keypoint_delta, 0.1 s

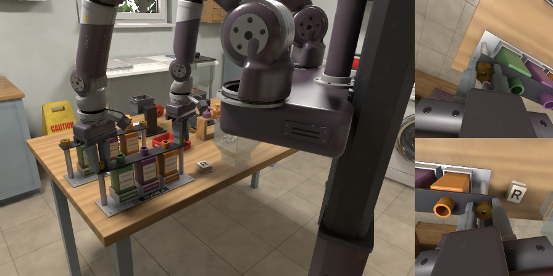R -71 385 865, 0 100 0, 51 0 86, 27. L -270 385 684, 0 100 0, 50 0 87, 26. Base. Camera 521, 1 40 92, 100 -3 0

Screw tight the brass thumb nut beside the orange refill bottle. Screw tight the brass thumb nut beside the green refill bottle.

R500500500495500513504500486 L500500500507500486493500513 B500500500
